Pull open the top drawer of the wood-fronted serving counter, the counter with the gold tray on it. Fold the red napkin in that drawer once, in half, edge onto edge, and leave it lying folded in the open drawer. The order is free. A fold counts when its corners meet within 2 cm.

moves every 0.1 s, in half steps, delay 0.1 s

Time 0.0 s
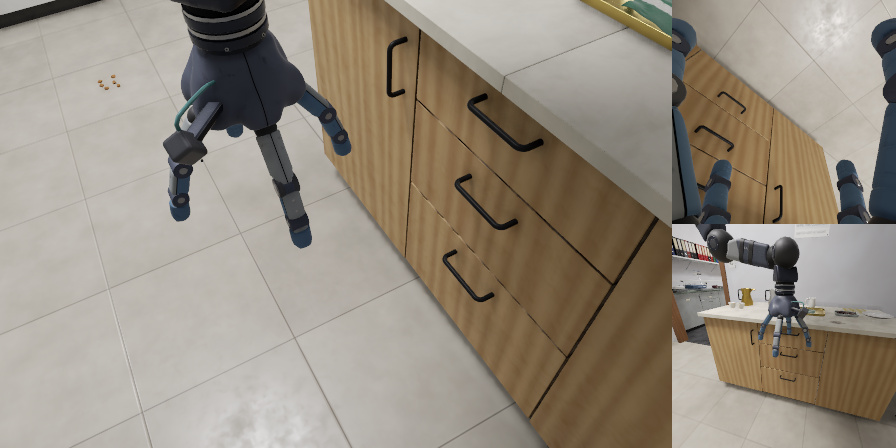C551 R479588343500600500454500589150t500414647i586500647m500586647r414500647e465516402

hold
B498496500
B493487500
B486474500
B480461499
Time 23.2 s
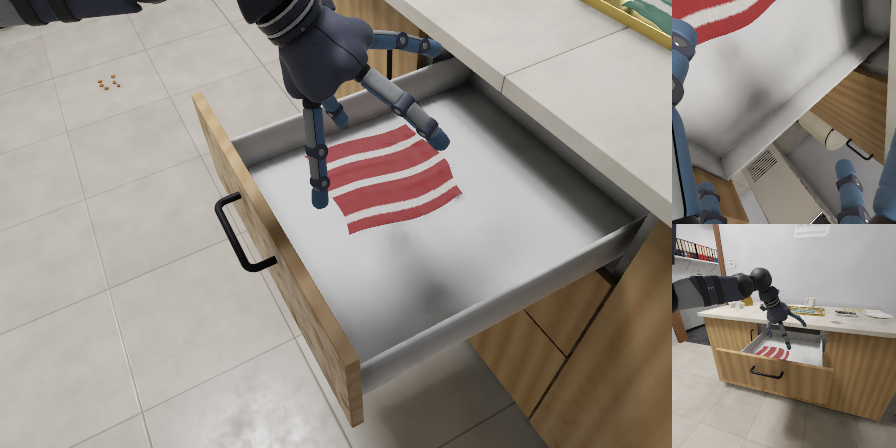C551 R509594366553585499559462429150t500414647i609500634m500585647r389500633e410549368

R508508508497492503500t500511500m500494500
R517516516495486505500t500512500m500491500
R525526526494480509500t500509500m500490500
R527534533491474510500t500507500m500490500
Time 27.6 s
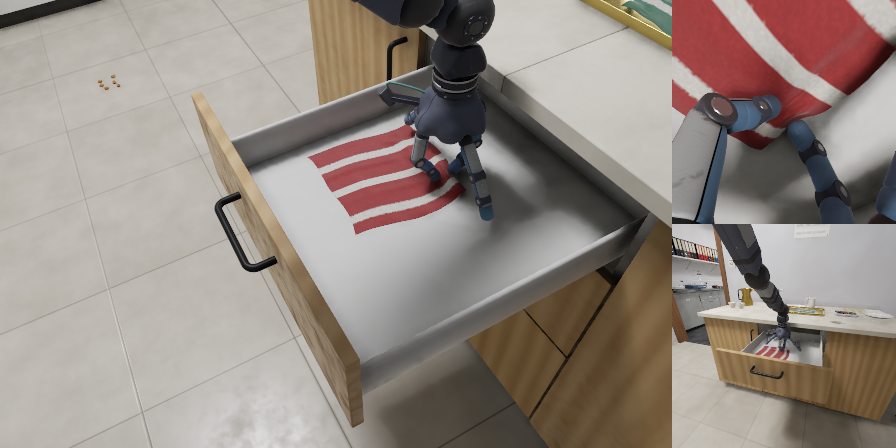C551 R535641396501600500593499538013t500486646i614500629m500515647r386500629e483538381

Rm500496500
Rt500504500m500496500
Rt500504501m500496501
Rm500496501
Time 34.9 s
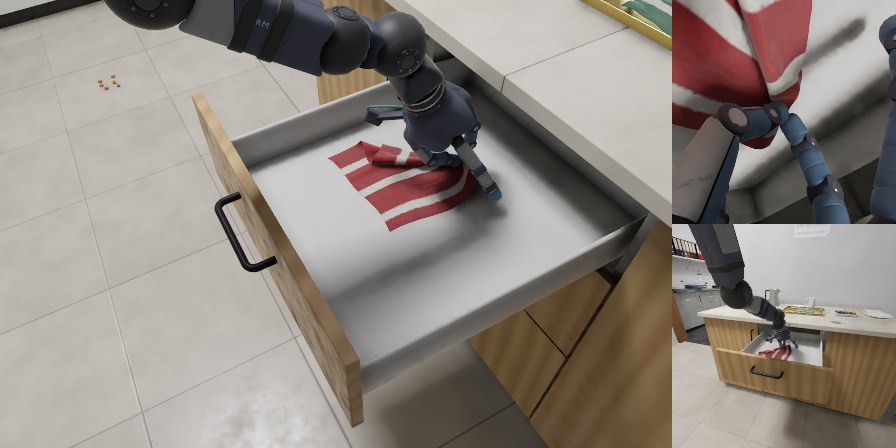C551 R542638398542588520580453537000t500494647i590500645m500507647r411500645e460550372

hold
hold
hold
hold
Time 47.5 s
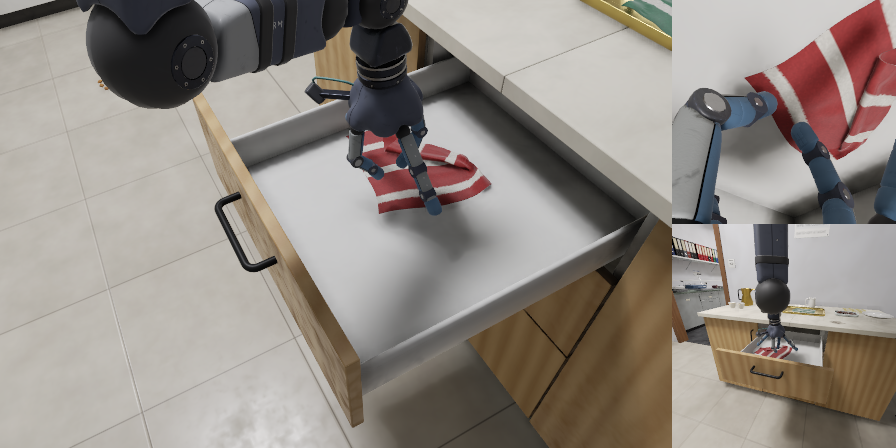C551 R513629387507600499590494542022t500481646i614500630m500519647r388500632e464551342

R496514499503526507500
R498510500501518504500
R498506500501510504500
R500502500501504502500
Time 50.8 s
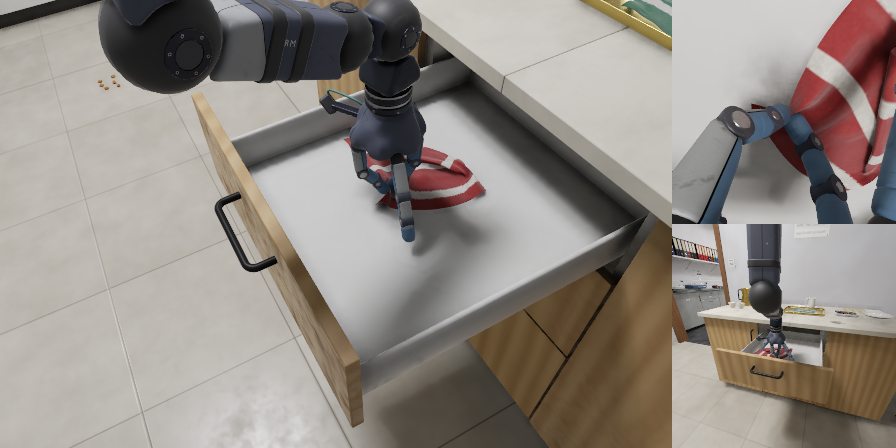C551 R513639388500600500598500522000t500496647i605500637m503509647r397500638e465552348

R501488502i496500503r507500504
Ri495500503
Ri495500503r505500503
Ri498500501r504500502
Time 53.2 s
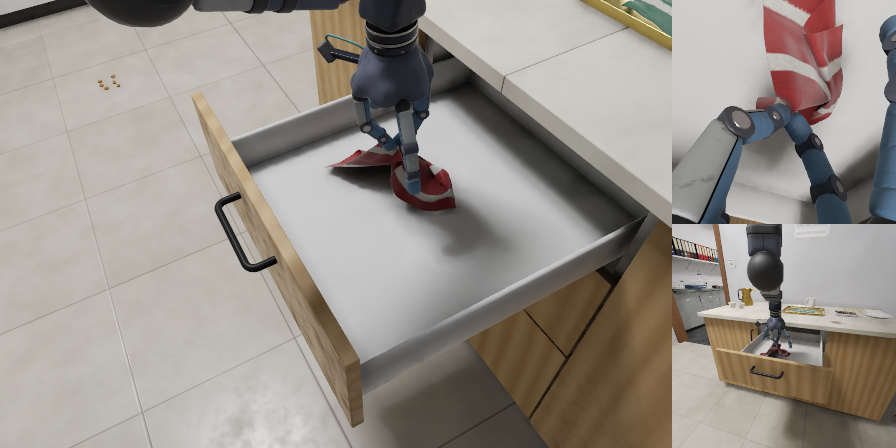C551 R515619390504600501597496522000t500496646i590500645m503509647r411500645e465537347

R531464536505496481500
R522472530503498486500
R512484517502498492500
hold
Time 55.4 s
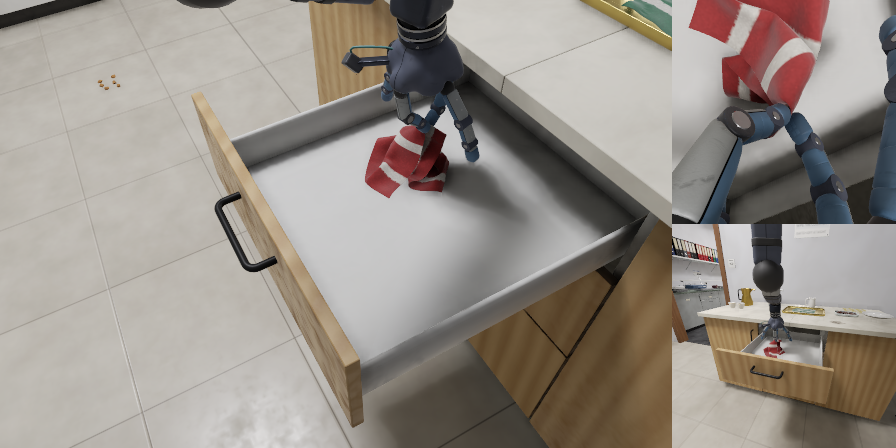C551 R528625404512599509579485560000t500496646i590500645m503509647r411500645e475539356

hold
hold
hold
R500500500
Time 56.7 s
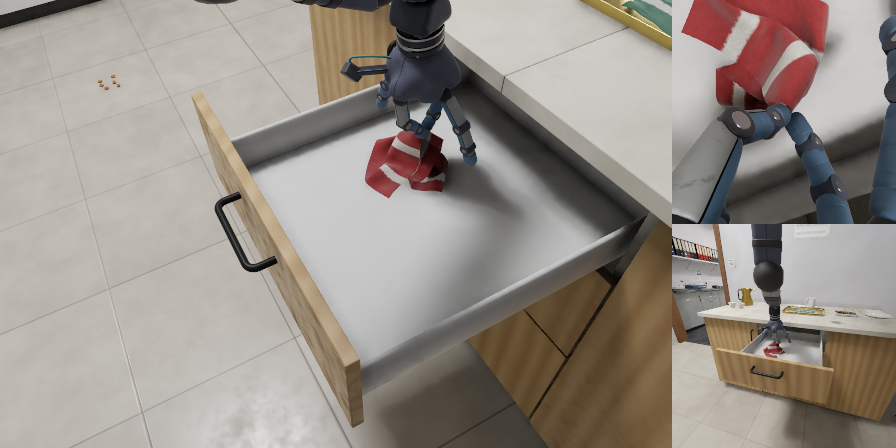C551 R527628404510599509576487564000t500496646i590500645m503509647r411500645e476539357

R491524449494488507500
R489526442492488506500
R491524442493488504500
R496518439495490505500
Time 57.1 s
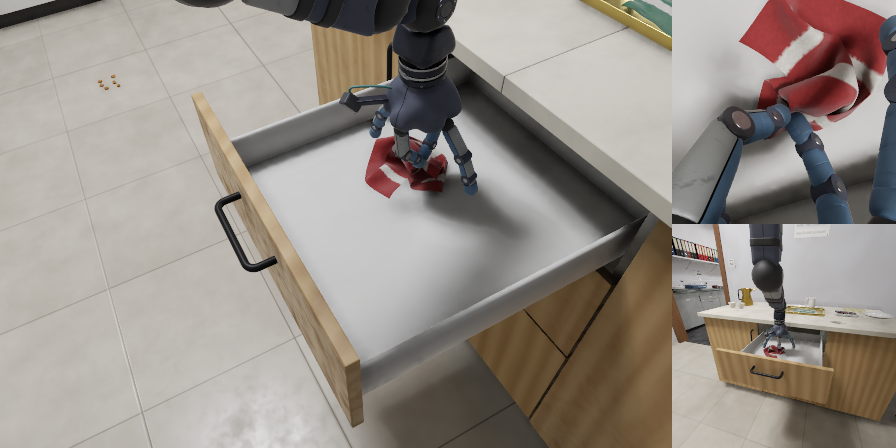C551 R525633392505600505570493571000t500497646i590500645m504509647r411500645e474539356

R504508437495494503500
R515490444498500500500
R525474455503506497500
R531460464506512493500
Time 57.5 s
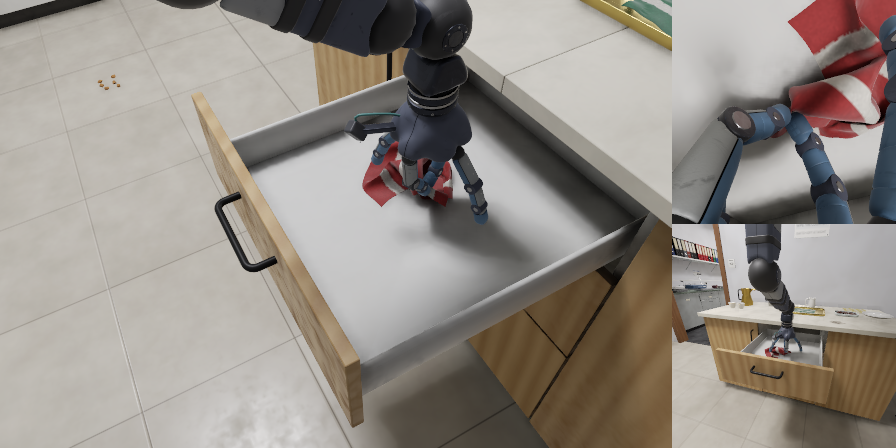C551 R527633380503600504569495573000t500497646i590500645m504509647r411500645e471538355

R529458472506514493500
R518472484503510495500
hold
R500500500500500500500
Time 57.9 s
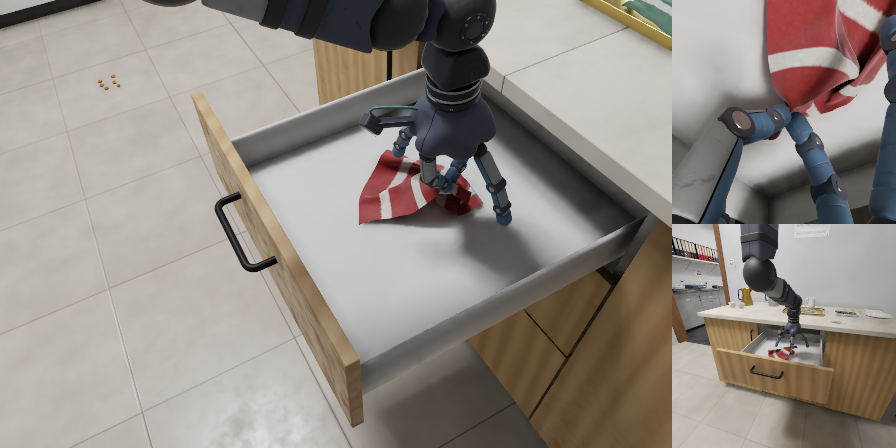C551 R532626375508599507574490567000t500497646i590500645m504509647r411500645e467538356

hold
hold
hold
hold
hold
hold
hold
Rm496455457
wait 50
Rt500531474
hold
hold
hold
hold
hold
hold
hold
R494498490500502500500
R487496478500504500500
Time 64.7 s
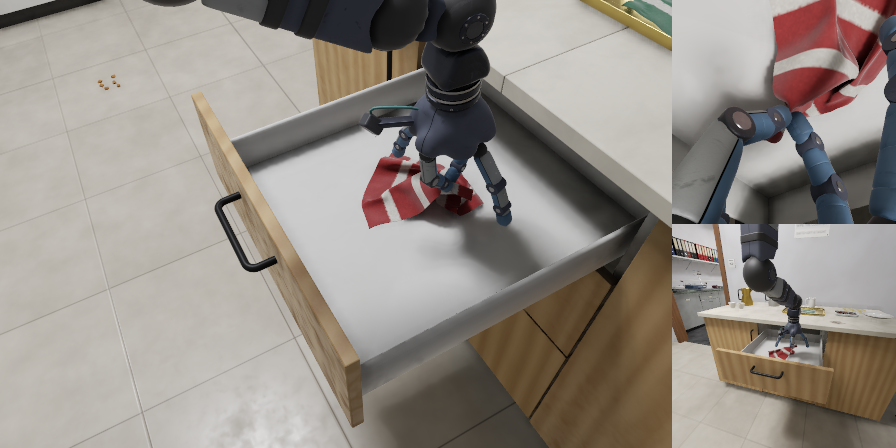C551 R532626375508599507574490567000t500498646i590500645m504508647r411500645e467538356

R477498466500506500500
R470502460500508502500
R462510460498508501500
R457516463498506501500
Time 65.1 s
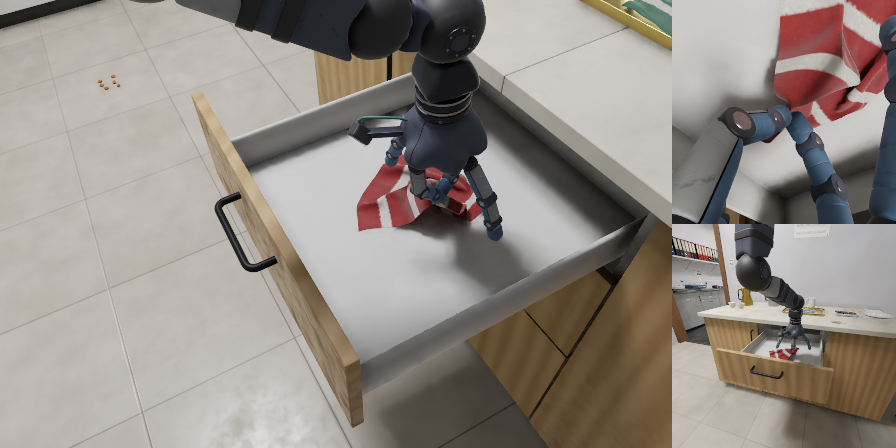C551 R527626368507600507576490564000t500497646i590500645m504508647r411500645e462537357

R455520465497506503500
R455520465497506505500
R456522467495506503500
R454522469495506503500
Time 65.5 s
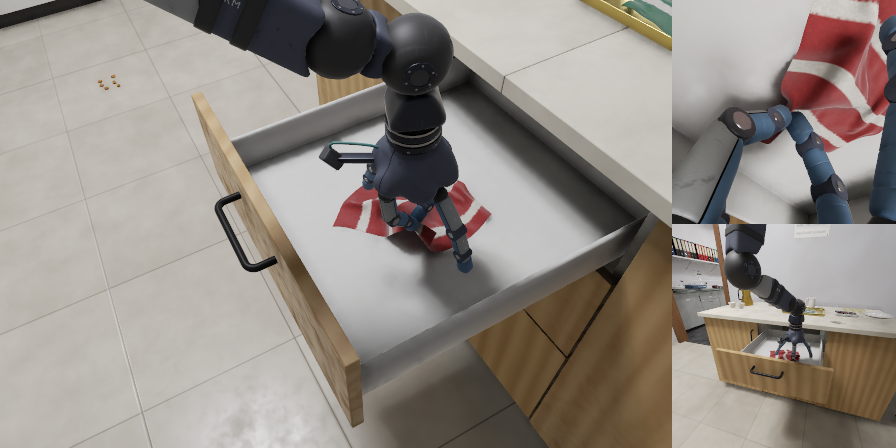C551 R518630360505600505579493560000t500497646i590500645m504508647r411500645e456536360

R454522469497504505500
R460520470497504503500
R469516476497504503500
R473512483
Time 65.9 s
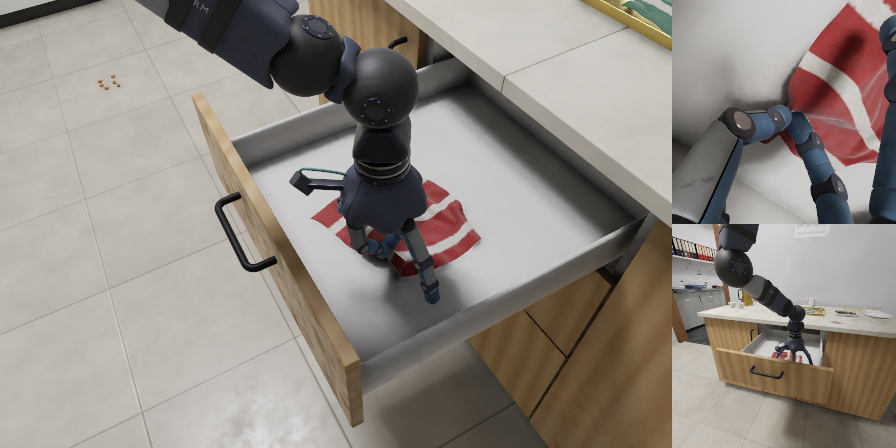C551 R509635354503600503582496558000t500497646i590500645m504508647r411500645e453535364

R488506491498502501500
R495502497
hold
hold
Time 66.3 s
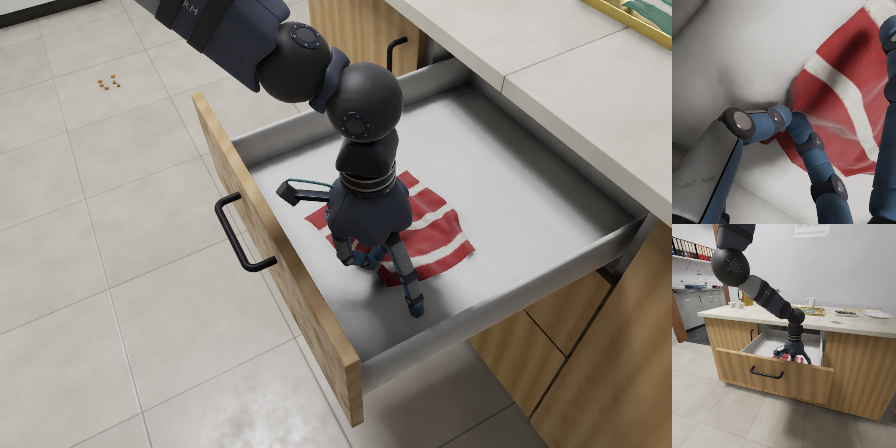C551 R505636351501600501583498556000t500498646i590500645m504508647r411500645e452534366

R501506502
R501510504
R499510504
R499508504t500530474
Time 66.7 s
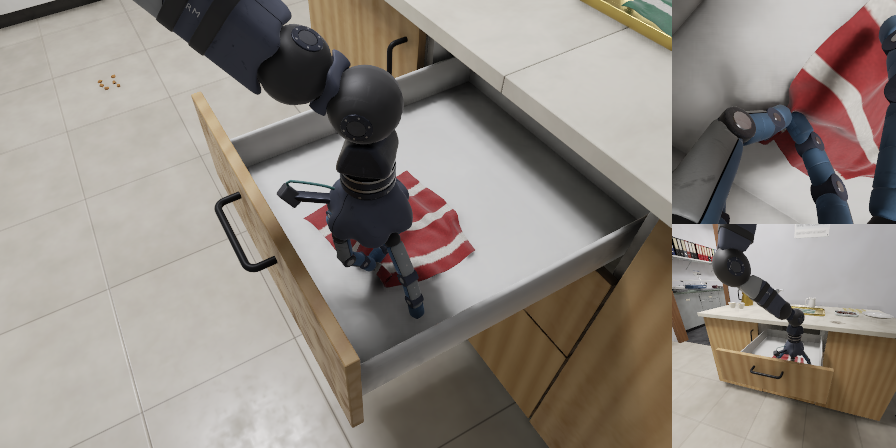C551 R505638352501600501582498556000t500498646i590500645m504508647r411500645e453535365

Rt500521483i506500497m496465471r493500497
R500502500t500502495i517500490m496487490r484500491
Rt500488501i518500489m496506499
Rt500486501i513500491m495509500r487500491
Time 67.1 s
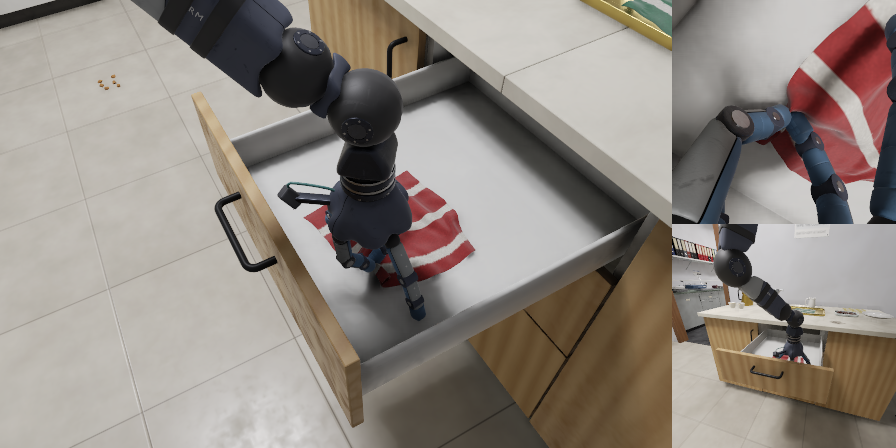C551 R505639352501600501583498556000t500496645i596500642m504508646r404500642e453535365

Rt500487502i511500491m495511501r488500491
Rt500495501m499506502
Rm500502501r494500495
R500496502t500502500
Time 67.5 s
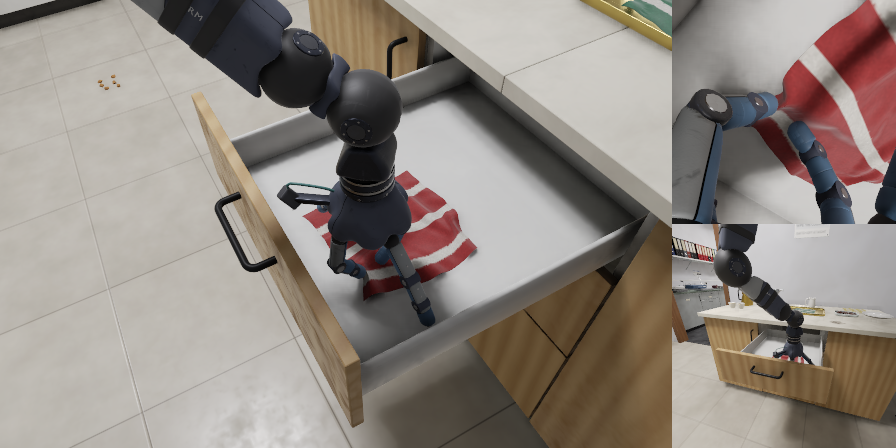C551 R505639352501600501583498556019t500482647i612500631m499517646r388500631e453535365

R501484502500498500500
R503470505500494500500
R508466520500486500500
R514468538500478500500
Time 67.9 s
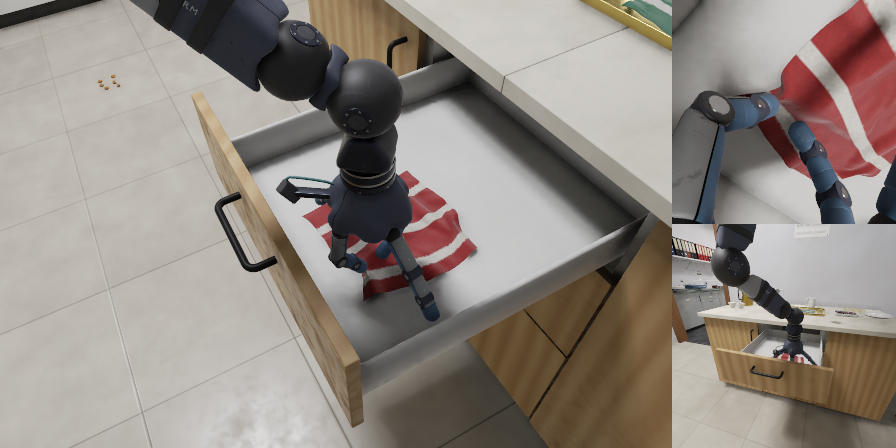C551 R505635353501600501581498558017t500484647i614500629m500517647r386500629e451534365

R520480554500472500500
R524492565500468500500
R525498569500466500500
R524498571500466500500
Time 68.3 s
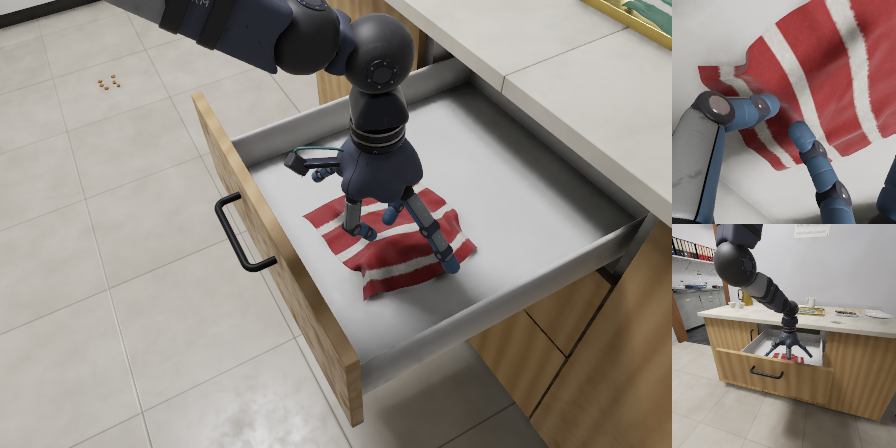C551 R509631363501600500568499573017t500484646i614500629m500517647r386500629e451534354

R524498571500464502500
R525498569500464502500
R525502569502466500500
R523508567502470500500
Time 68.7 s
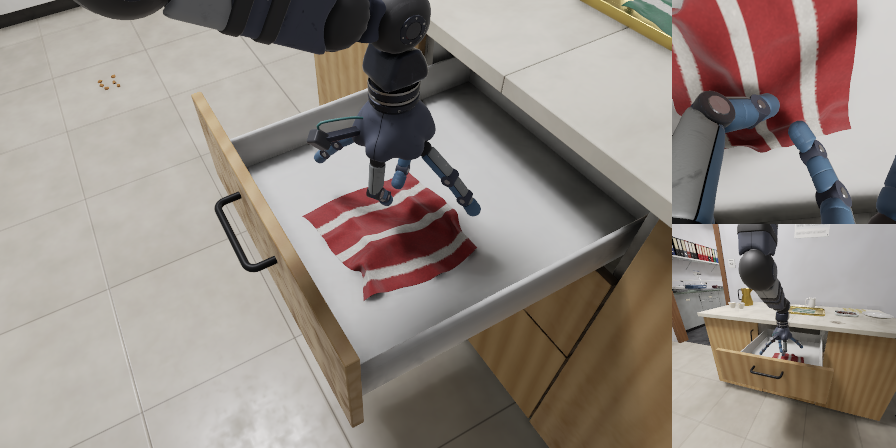C551 R514630379501600499547500588017t500484646i614500629m500517647r386500629e462537349

R523516561500472500500
R520522554500476500500
R513520540501482502500
R510512527502488500500
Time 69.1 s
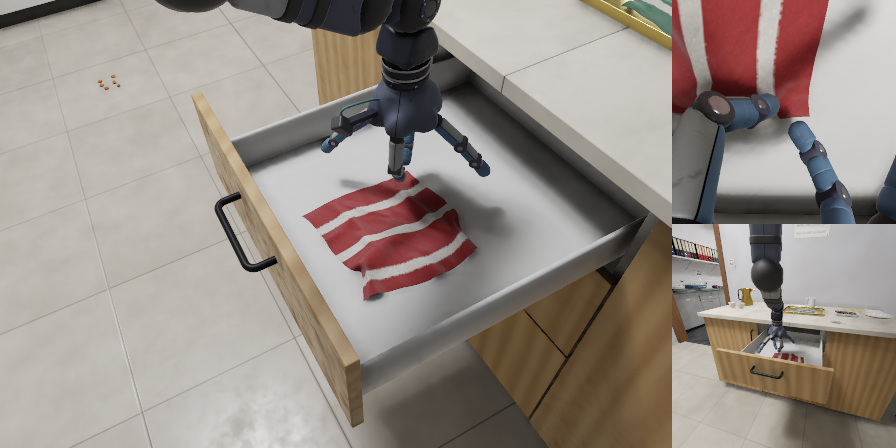C551 R519634392501600499527500596017t500484646i614500629m500517647r386500629e473538355

R505506514500494500500
hold
R500500500
hold
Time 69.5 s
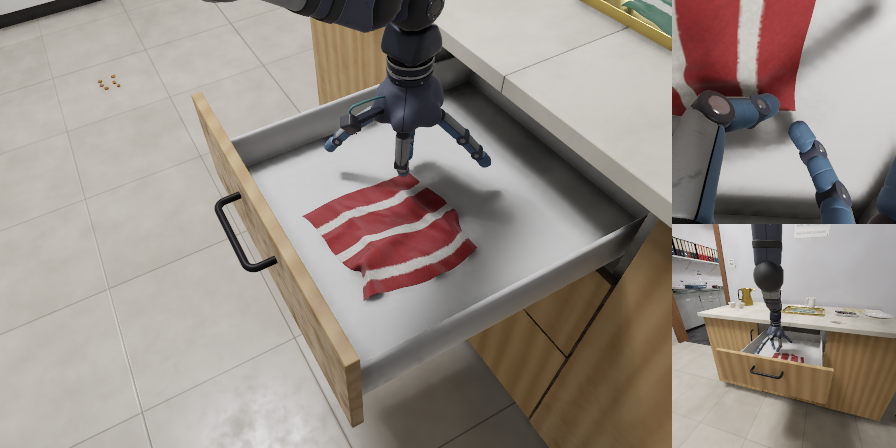C551 R520635396500600500522500598017t500484646i614500629m500517647r386500629e477539358

R500502500
R500510500
R500520498500498500500
R501524496
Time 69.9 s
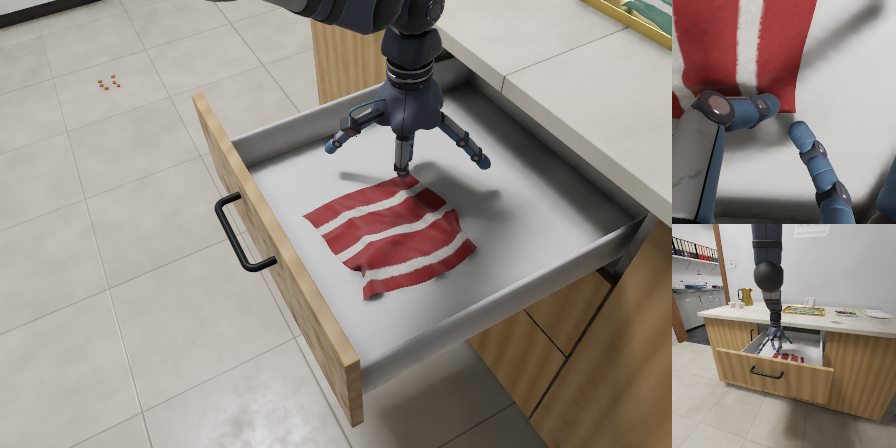C551 R520637396500600500522500598017t500484646i614500629m500517647r386500629e477539358

R500524498500498500500
R500520498
R502512500
R502506500
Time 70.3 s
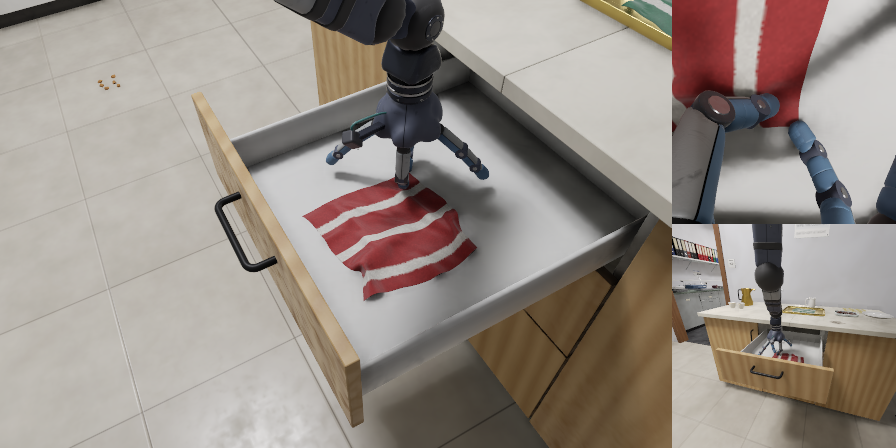C551 R520641395500600500520500598016t500484646i614500629m500516646r386500629e480539360

hold
Rt500499501
Rm500501501
Rt500500501m500500501
Rt500504501m500496501
hold
R497504497t500504500m500496500
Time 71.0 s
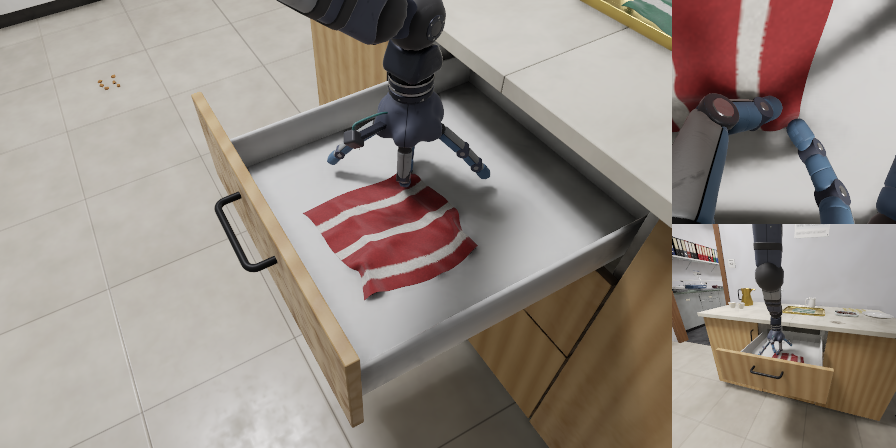C551 R521641396500600500520500598009t500488646i614500629m500513646r386500629e480539360

Rt500504500m500495500
Rt500504500m500496500
Rt500504501m500496501
Rt500499500m500496500
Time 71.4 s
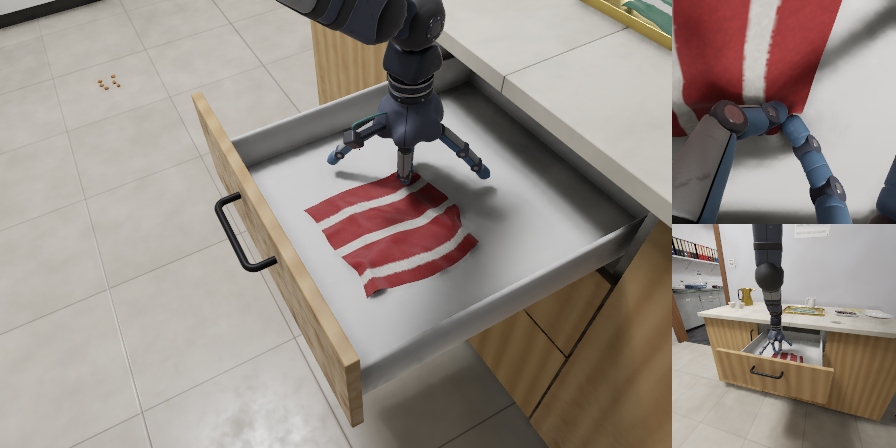C551 R520641395500600500520500598000t500493646i614500629m500508647r386500629e480539360

Rt500506497m500491496r500500501
Rt500520488i498500502m500473481r504500503
Rt500531477i496500504m500461464r506500505
Rt500534473i494500505m500457457r508500507
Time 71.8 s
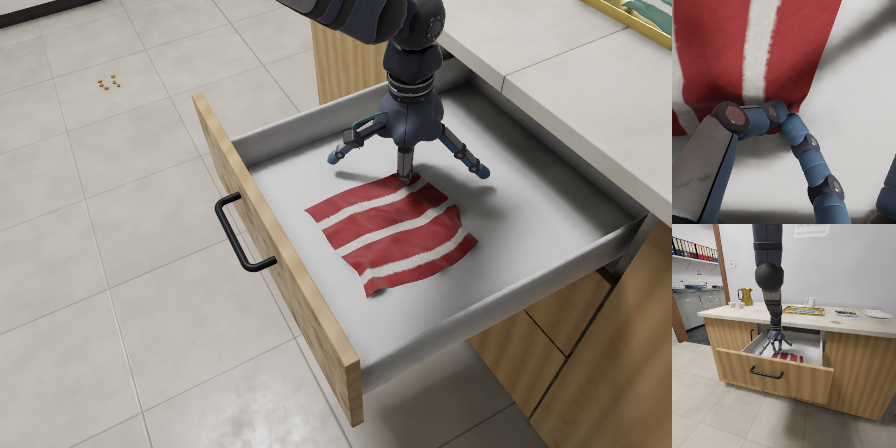C551 R520641396500600500520500598000t500493647i613500630m500507647r388500632e480539360

Ri494500505r506500504
R497496497i494500505m498457458r504500503
R497488495i493500505r503500502
R499484494i493500505r505500503
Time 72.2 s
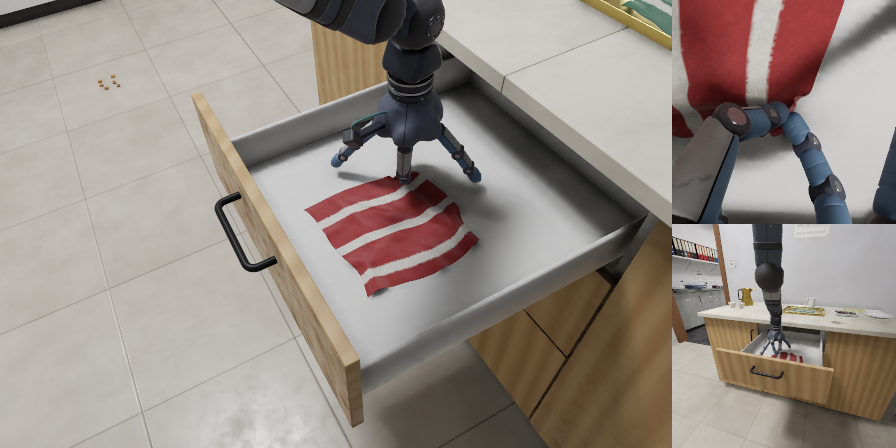C551 R520641395500600500520500598000t500494647i607500636m502507646r396500638e479539360

R501484494i493500504r503500502
R499490496i493500504r504500502
Ri493500504r504500502
Ri493500504
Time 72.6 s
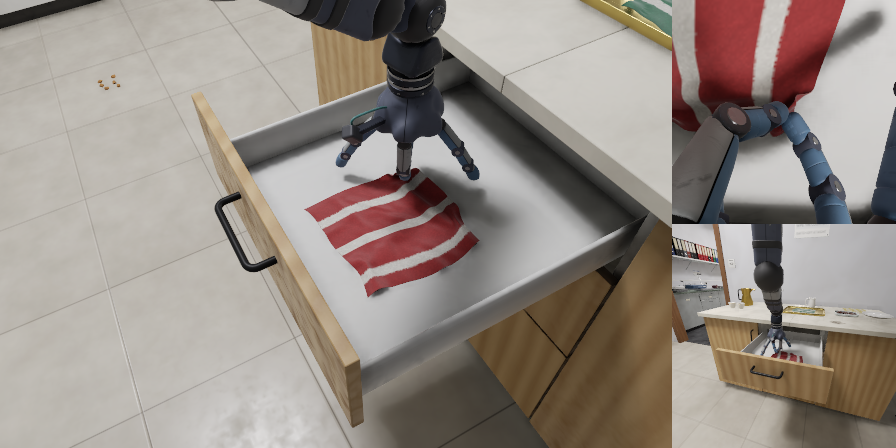C551 R520638394500600500520500598000t500494647i598500641m502507646r402500641e477539358

R502500500r504500502
R500498498r504500502
R498492489496500499500
R495486478492502500500r503500501
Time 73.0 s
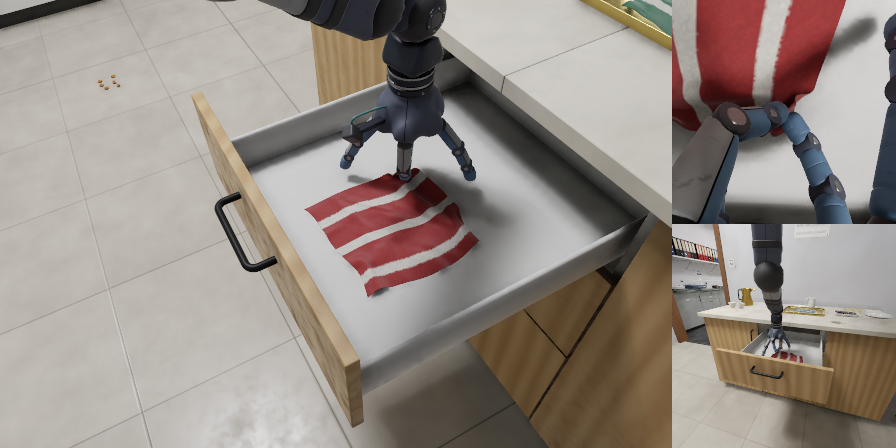C551 R520637393500600499521501598000t500494647i592500644m502507646r407500644e477539357

R492478465485504501500
R492474453484502500500r503500501
R493480443489496502500
R497490436498492501500
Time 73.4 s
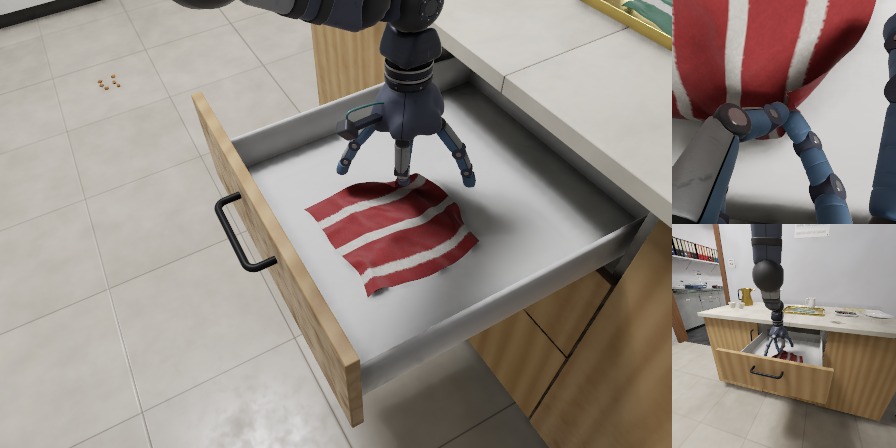C551 R518632383500599490521510597000t500506639i592500645m511491636r410500645e472538354

R499498434504488501500t500517484m489476475
R501506434508482500500t500510491m489484486
R503510435512480501500
R503512435516480504500m489483484
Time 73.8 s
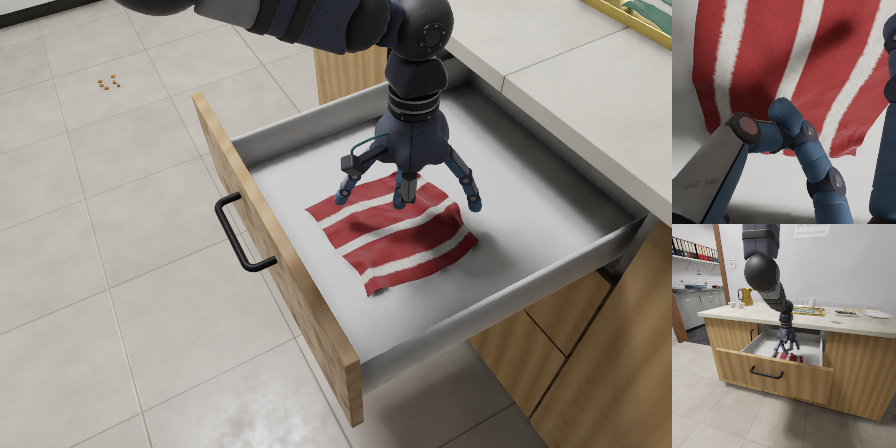C551 R519633371499600494511506599000t500512634i592500645m511486632r410500645e466538352

R505516435518478504500t500511491m489482482
R509518436518474504500t500507496m489486489r499500500
R513516444516472504500t500498503i496500502m489497500r506500502
R517512453513470505500t500487510i494500503m489511510r507500503
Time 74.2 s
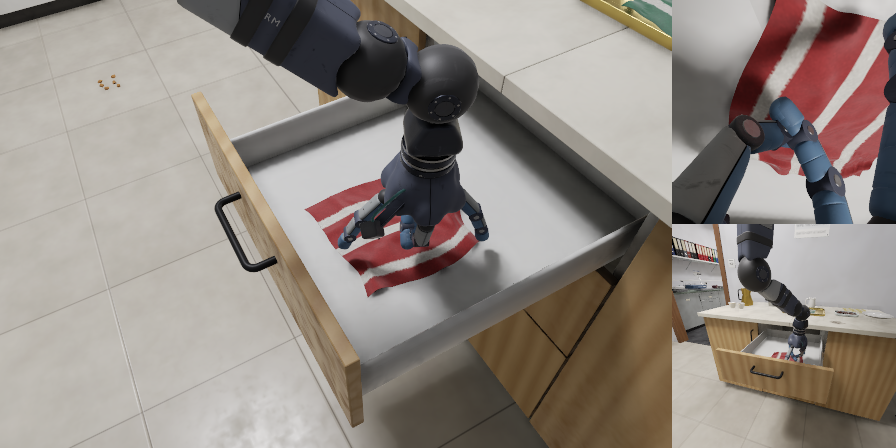C551 R520637356495599509490491599000t500512636i591500645m511487635r411500645e468538360

R518510465511470505500t500484511i502500498m490516511r496500498
R523508479509468504500t500486509i513500492r483500492
R526506496508468502500i519500489m491513508r479500488
R532502512504468499500i518500489r482500489
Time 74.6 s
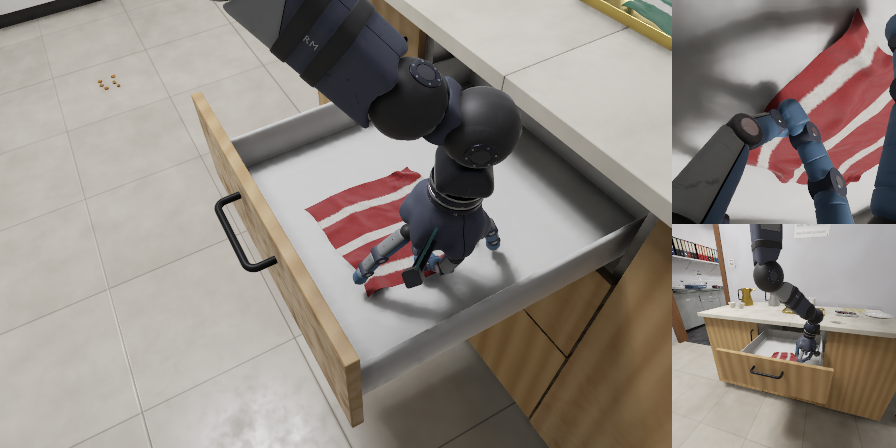C551 R524638352490598514470483594000t500505642i596500642m511493640r403500642e477539358

R533500526502466499500i512500491r488500491
R536498537502468499500i507500494m492510506r492500494
R538496540501468496500r496500497
R536496539501470494500t500492504i503500497
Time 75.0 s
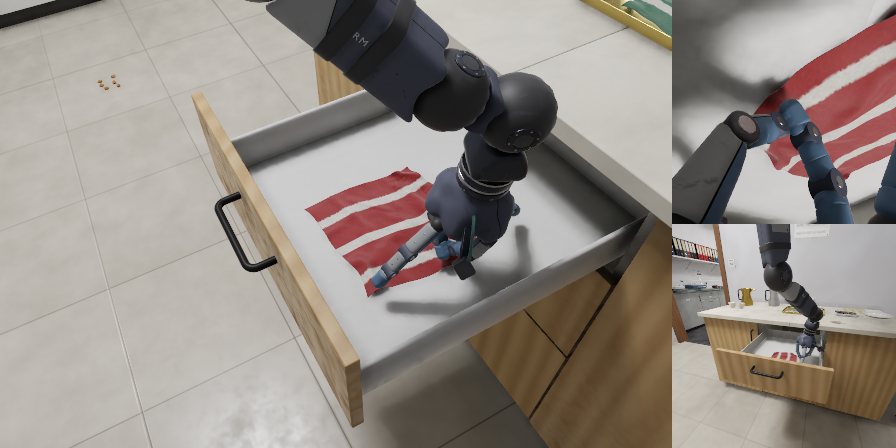C551 R532638358488598514448482583000t500503643i612500631m512494640r389500633e485538356

R527496535503476497500m493510505
R521496523502482499500i501500499m493509505
R509500512500490498500t500494504i500500501
Rt500494503i499500501m493507504r499500499
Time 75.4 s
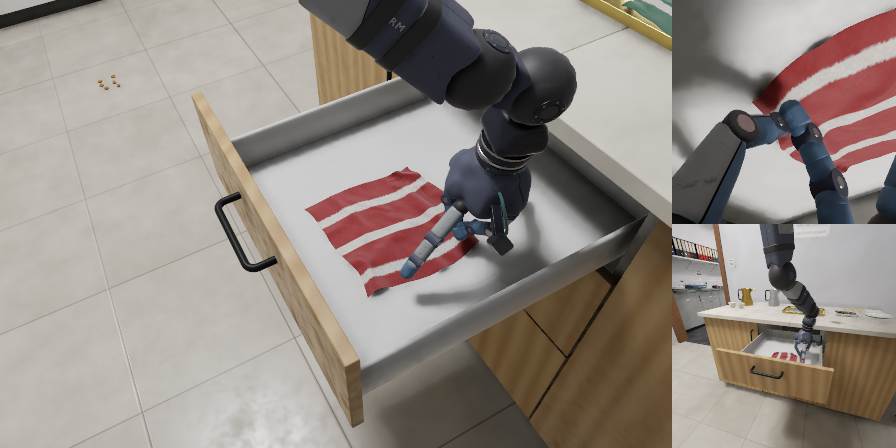C551 R538638364488599512434483573000t500502643i614500629m512495640r388500632e491538357

Ri497500503m494508504
Rr500500499
Ri496500503m494507504r500500499
Rt500494503i496500503r501500500
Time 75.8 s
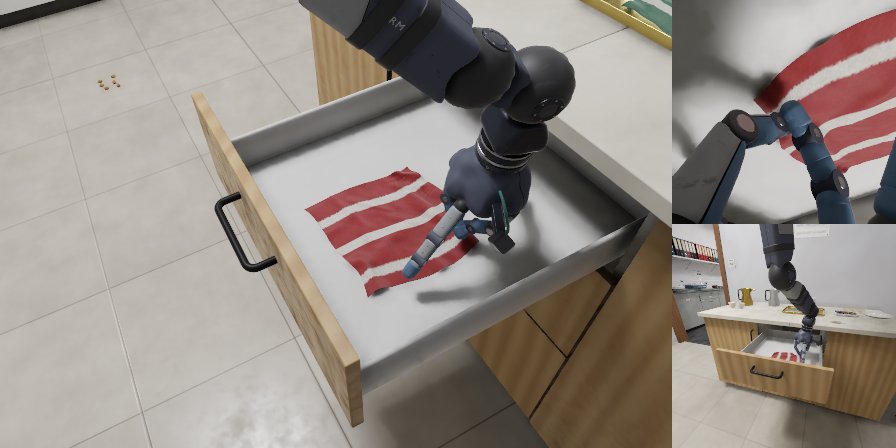C551 R537638364488599512433483573000t500503643i612500632m512495639r390500633e490538357

R499496504500504500500t500492503i498500502m500508504r497500497
R496492509498510500500t500484505i502500498m500516506r496500497
R490488518497518497500t500477504i505500496m500524506
R481484526495528495500t500480502i504500496m499523504
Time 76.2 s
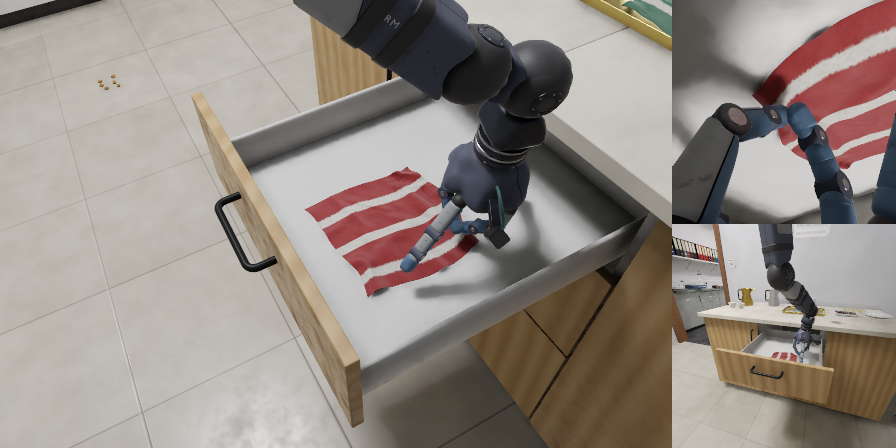C551 R537636366490599512437484576000t500492646i610500633m512504643r392500635e489538357

R478484534493532494500t500489500i504500496m496515502r496500496
R479490536493534496500i504500496m495508501r496500496
R483494537495534497500m494503501
R481496537497536497500t500501500i504500496m494500501r498500498
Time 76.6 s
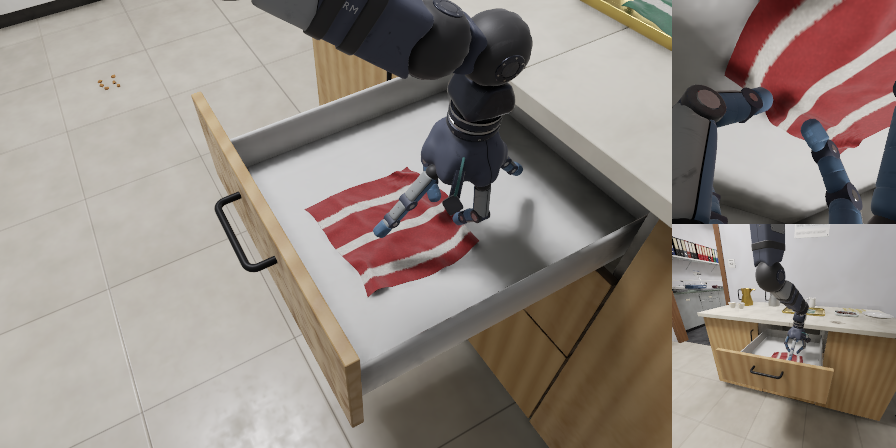C551 R533634373496600509457490590030t500477647i611500633m508523646r390500633e479539358

R479498536496536499500
R479500536496534499500m497499500
R481500539496534499500m498499500r495500495
R479500538496536499500
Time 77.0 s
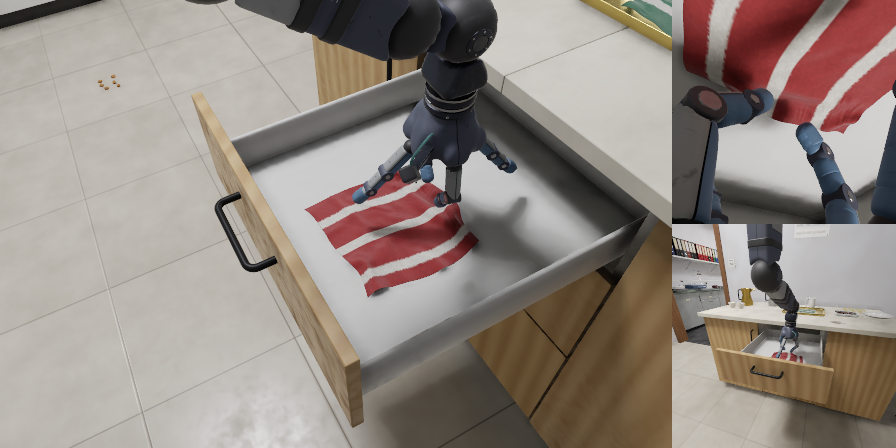C551 R528633381499600506482494598028t500478647i610500633m503522646r391500634e474539357

R481500539496536499500i504500496m499500500
R479502536496534501500m499500500
R479502536498534501500
R481500537498534501500m499500500
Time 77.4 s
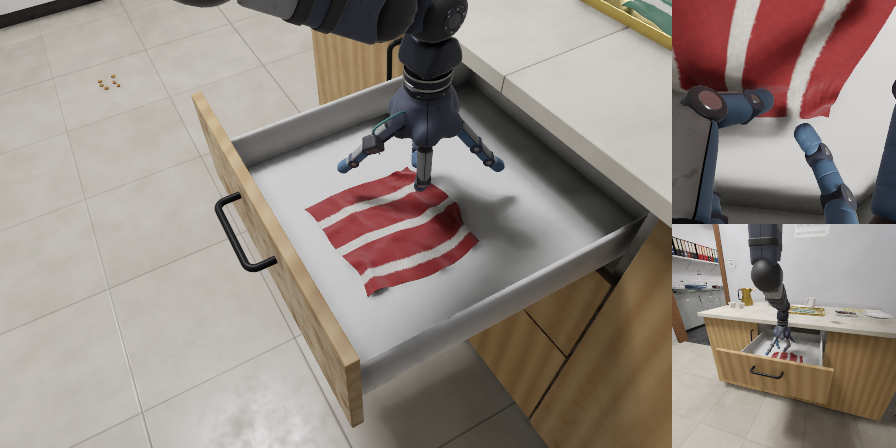C551 R524633389500600502509498600028t500478647i610500633m501522646r390500633e474539356

R482500533496530501500i504500496
R488500526498524500500
R492502517500516500500
hold
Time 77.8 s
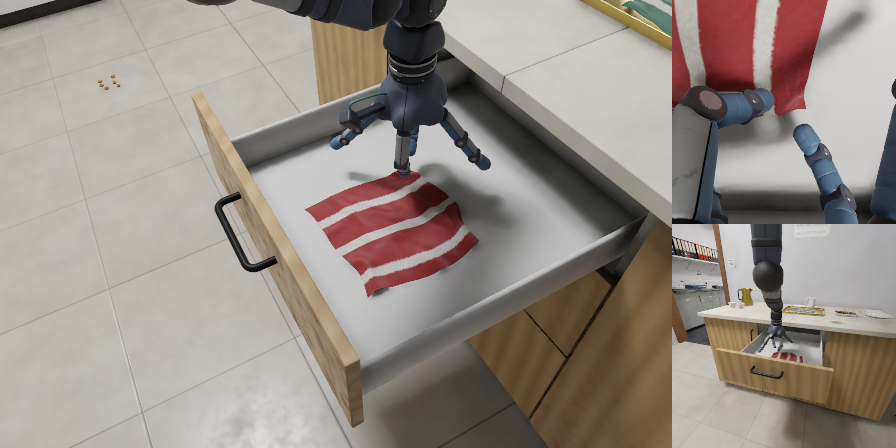C551 R520633395501600500529499596028t500478647i610500633m500522646r390500633e475539356

Ri504500496
hold
hold
R500504502500496500500t500498499m500502500
R499510504500492500500i504500496
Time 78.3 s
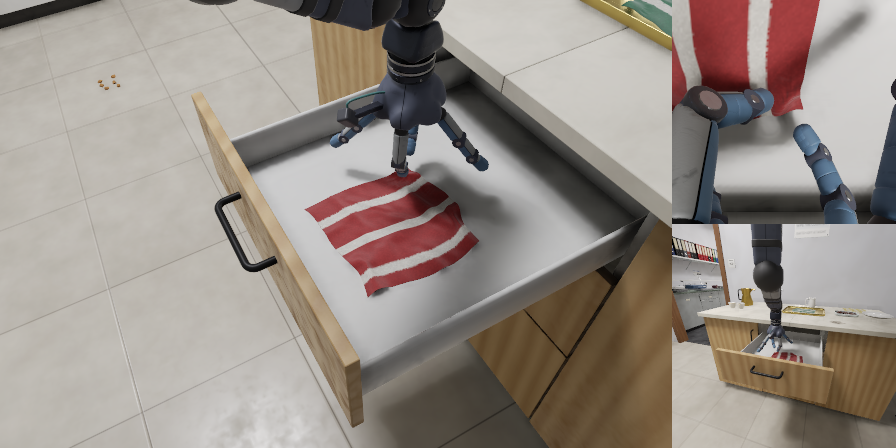C551 R520634395500600500530499595028t500478647i609500634m500522646r390500633e476539357

R501518506500484500500t500499500
R502524509500480500500
R502526509500482500500
R501524506500488500500i504500497
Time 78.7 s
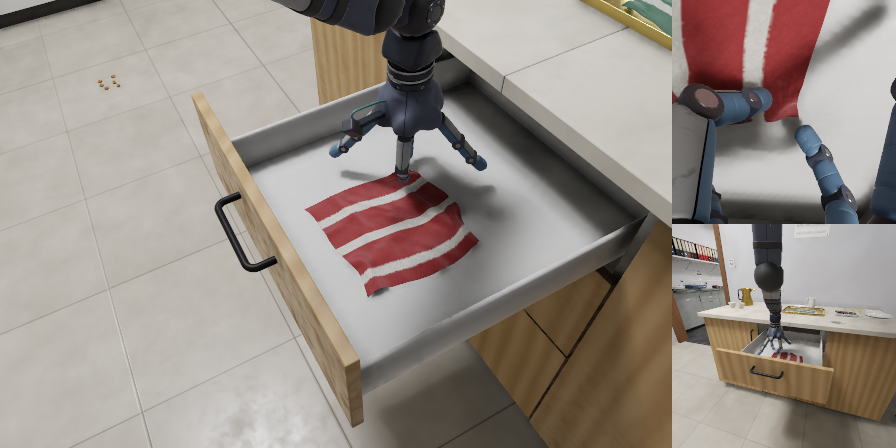C551 R520638397500600500519500598031t500476647i609500634m500524646r390500633e478539359

R500520502
R500514500
Ri504500496
R500504500t500499500
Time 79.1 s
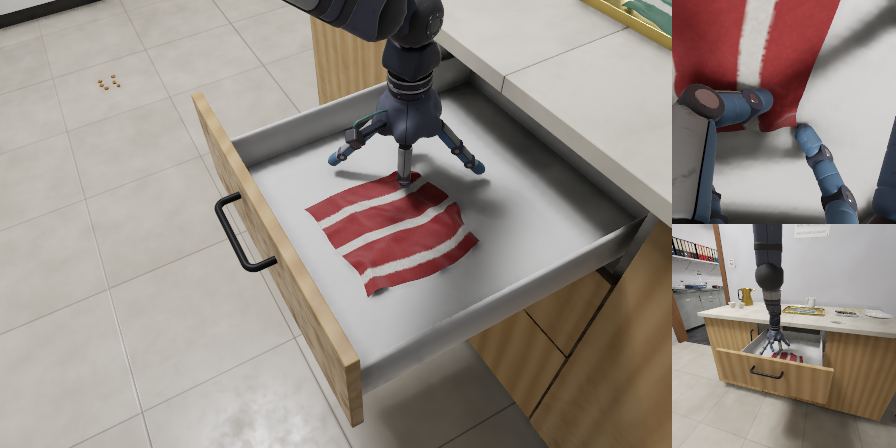C551 R520641397500600500515500599030t500477646i612500632m500524646r390500633e481538361

Ri504500497m499500500
Rt500498501i502500498
Rt500500501i503500497m499500501
Rt500503501m499496501
Rt500504501
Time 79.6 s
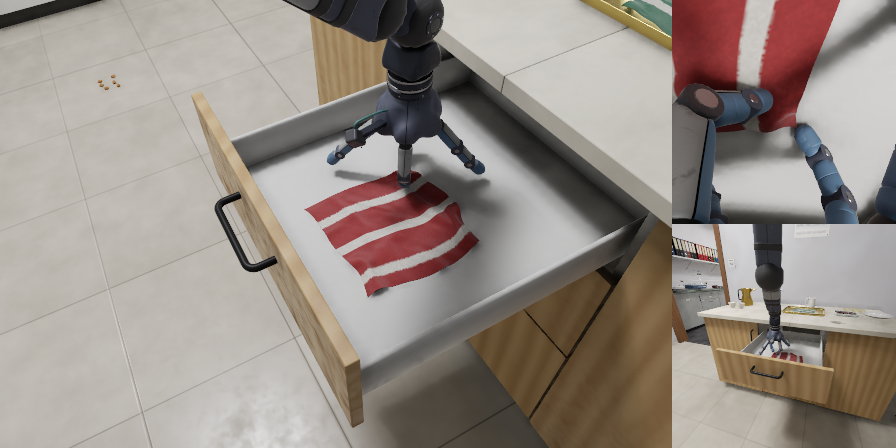C551 R520641398500600500515500599030t500477646i614500630m500523646r390500633e481538361

Rt500504500m500495500
Rt500504500m500495500
Rt500504500m500495500
Rt500504501m500495500
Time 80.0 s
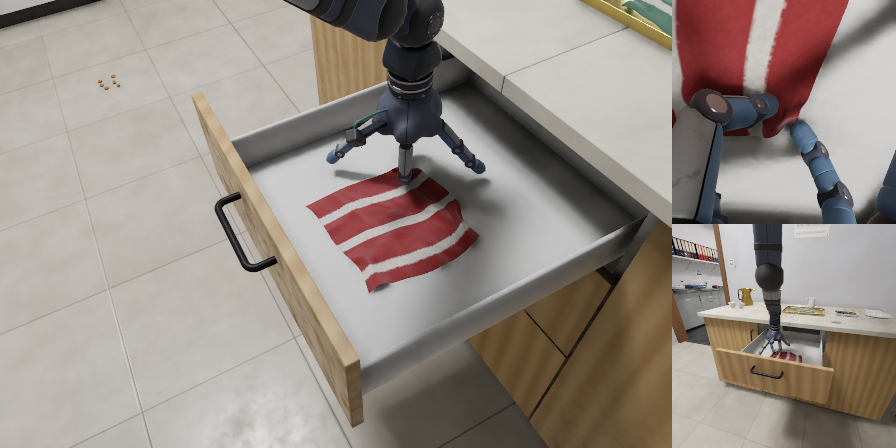C551 R521641398501600500515499599018t500484646i615500629m500518646r390500633e481539361

Rt500503501m500495500
Rt500504500m500495500
Rt500504500m500496500
Rm500496500
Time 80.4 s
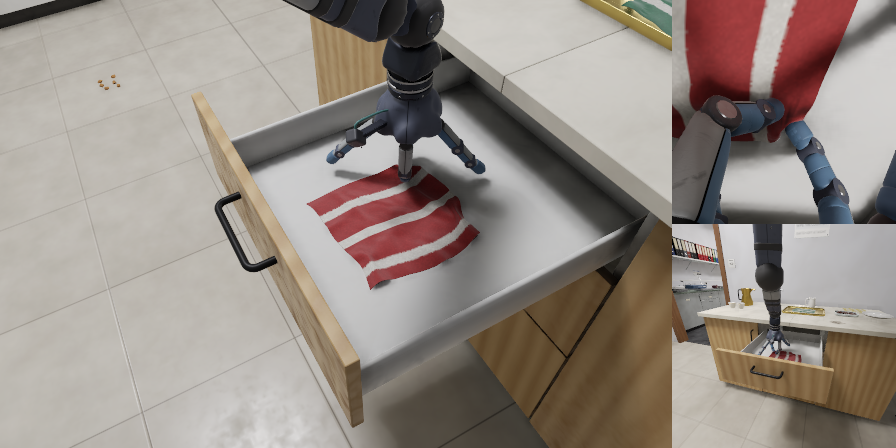C551 R521641398500600500515499599006t500490646i615500629m500512646r390500633e481539361

Rt500503501m500496501
Rt500503501m500496501
Rt500503501m500496501
Rt500501499m500498499
